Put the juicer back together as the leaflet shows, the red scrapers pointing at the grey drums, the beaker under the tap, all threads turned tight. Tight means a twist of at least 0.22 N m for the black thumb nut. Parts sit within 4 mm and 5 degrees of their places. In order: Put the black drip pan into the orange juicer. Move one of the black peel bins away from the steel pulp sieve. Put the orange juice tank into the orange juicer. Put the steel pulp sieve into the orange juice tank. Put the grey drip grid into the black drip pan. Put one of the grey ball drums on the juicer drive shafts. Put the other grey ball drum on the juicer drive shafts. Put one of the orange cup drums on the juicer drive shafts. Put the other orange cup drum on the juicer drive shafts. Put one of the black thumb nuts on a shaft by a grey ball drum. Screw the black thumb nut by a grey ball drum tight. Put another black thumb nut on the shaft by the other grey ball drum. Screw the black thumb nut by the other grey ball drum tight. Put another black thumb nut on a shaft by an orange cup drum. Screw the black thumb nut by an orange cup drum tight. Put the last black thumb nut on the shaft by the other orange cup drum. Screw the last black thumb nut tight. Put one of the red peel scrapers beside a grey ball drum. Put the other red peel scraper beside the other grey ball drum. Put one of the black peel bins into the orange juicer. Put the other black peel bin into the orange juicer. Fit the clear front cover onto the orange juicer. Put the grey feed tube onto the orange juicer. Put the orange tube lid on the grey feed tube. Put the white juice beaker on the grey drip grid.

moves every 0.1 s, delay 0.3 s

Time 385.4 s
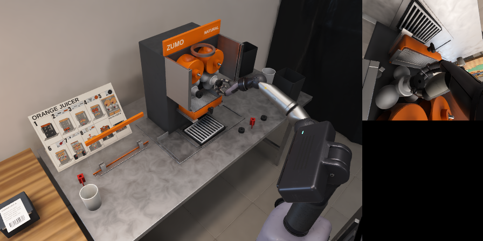C542 R544689523435500576446569453028t512517604i521558605m505557605r491537547e619685437

Rt501494500i500508500m500507500r500499504
Rt501496500i499506500r500497505
Rt500498500r500498505
Rr500499504
R500500498508500491500t500501500r500500504
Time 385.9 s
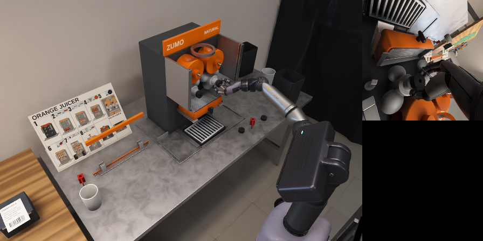C542 R544689524435500576431542441040t513511604i521565606m506565605r491536549e619688438

R500500497522500475500
R500500497536499459500
R500499498544500450500
R501499499547500447500e502485496
R501498500548500446500
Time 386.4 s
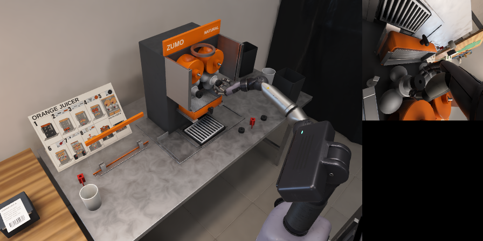C542 R544689524435500576439559447043t513511604i520567606m506567605r491534555e619687438

R502498501548500446500
R501497501548500446500
R501497500548500446500
R500497500549500446500
R500497500549500446500
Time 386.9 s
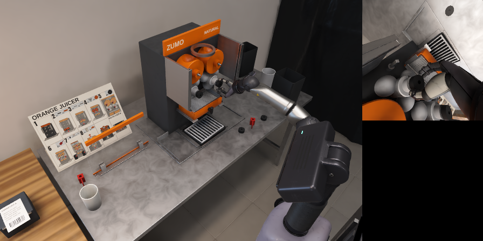C542 R544690524434500575504600503043t513511604i520567606m506567605r491534555e620681436

R500497500549500446500
R500497499549500447500e492501503
R499497498548500447500
R499497498548500446500
R499497498548500446500
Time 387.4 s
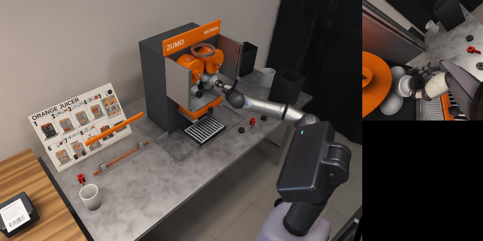C542 R545690524434501576567547557043t513511604i520567606m506567605r491534555e618677435

R499498498549499446500
R499498498548499446500
R499499498548499446500
R498498498548500446500
R498498498548500446500
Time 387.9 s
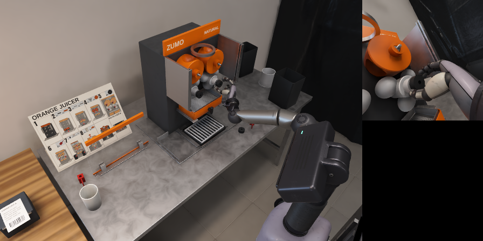C542 R545689524435500576566450557043t513511604i520567606m506567605r491534555e614678437

R498498497548499446500
R498499497548499445500e483495501
R498499497548499445500
R499499498548500446500
R499500498547500446500
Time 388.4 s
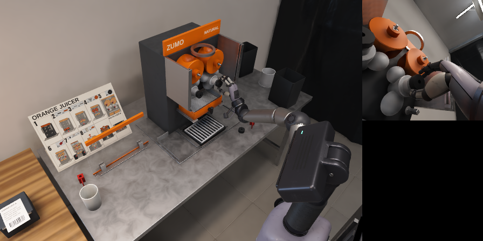C542 R545689524435500576503400502043t513511604i520567606m506567605r491534555e608676437

R499500498547500446500
R499499498547500446500
R499499498547499446500
R499499498547499446500
R499499498547500446500e476474485
